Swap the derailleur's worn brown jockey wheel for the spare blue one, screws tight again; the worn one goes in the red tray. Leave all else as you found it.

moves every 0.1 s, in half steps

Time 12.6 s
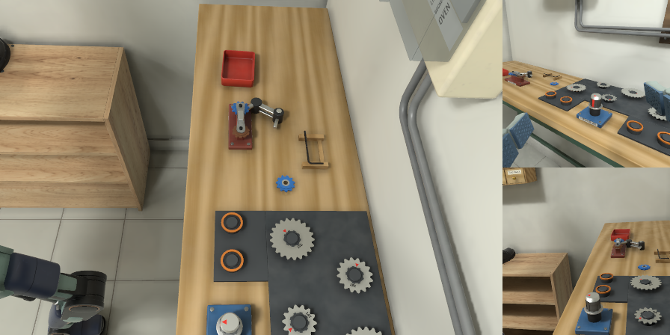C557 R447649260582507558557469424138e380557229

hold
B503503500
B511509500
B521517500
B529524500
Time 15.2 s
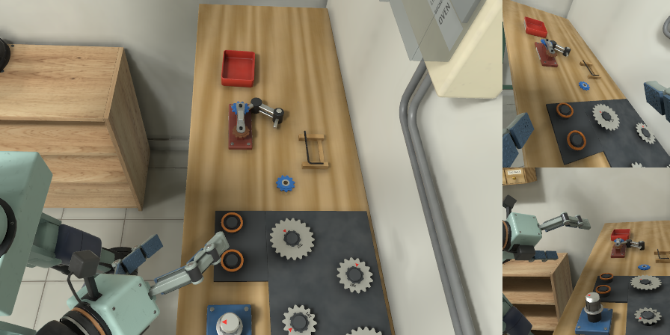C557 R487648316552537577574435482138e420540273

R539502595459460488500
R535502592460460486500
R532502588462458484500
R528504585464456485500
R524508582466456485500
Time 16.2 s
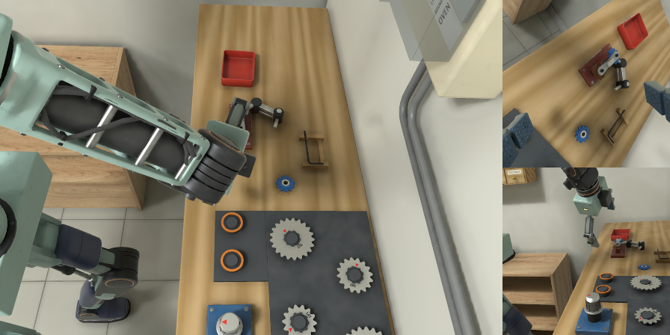C557 R501653361505578562524439575138e436537301

R503514559476450482500
R501516559476448484500
R503516561476448484500
R503516561476448482500
R503514561476448482500
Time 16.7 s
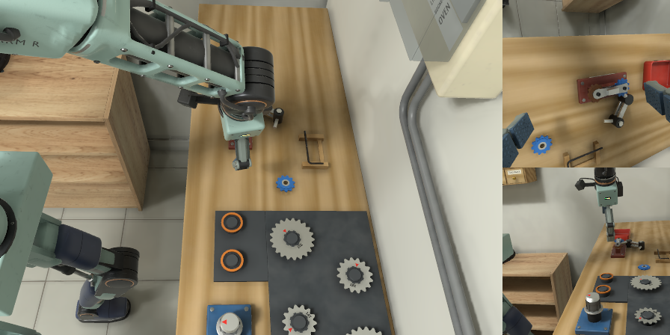C557 R502657377492591542474458587138e446541313

R505514559476448482500
R506516557476450484500
R503516559476450484500
R503514559476450482500
R503514559478450483500
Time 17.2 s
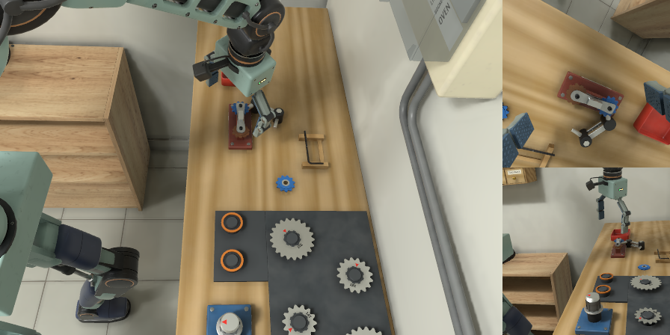C557 R504661392492598518433481572138e453547331

R505512551482458485500
R504510539484466487500
R502506529489474492500
R501504520493482495500
R501504508
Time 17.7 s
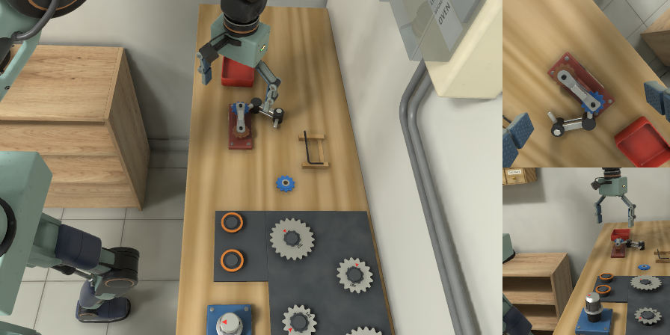C557 R505664404499600500411499545138e455553343

hold
hold
hold
R503506505500500500481
R504512511500502500460
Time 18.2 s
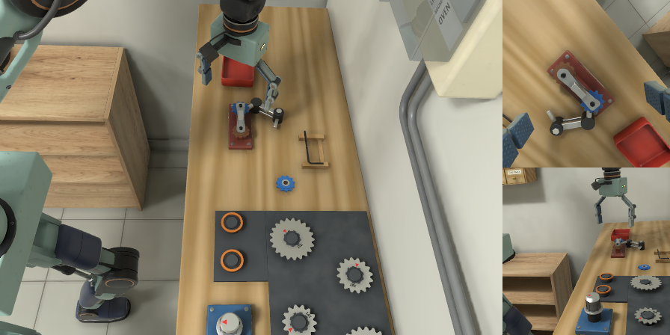C557 R505665405500600500410500545138e456554344

R506516515
R506516515500502500460
R506516515500502500460
R506516515500502498460
R506516515500502498461
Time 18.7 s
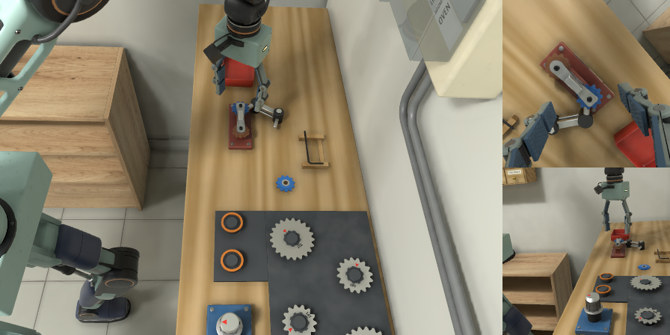C557 R507669408500600500411500546086e458558348

R506516515500502500460
R504516515500502500471
R504514515
R503508508
hold
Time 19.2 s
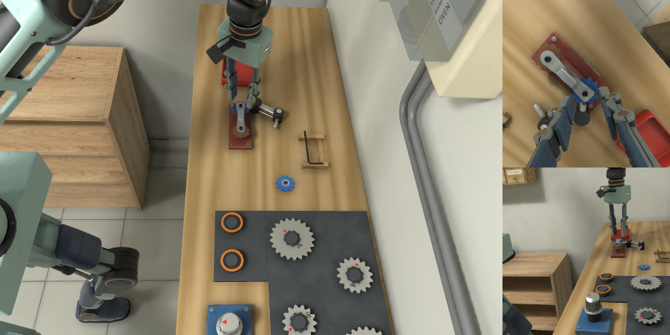C557 R508673412500600500412500548035e460561351

hold
hold
hold
R500504500500500500489
R500508500500500500478
R500512500
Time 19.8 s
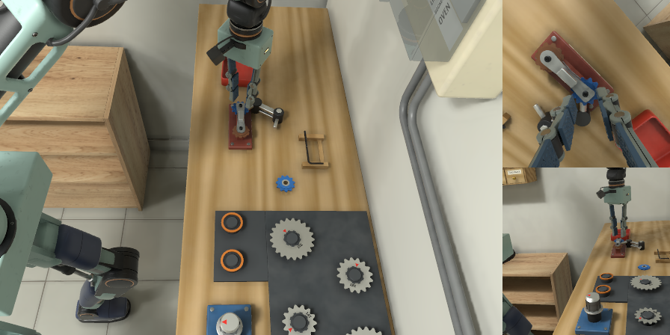C557 R508674412500600500412500548024e460561351

R500510500
hold
R500502500
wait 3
R500502500
R500504500
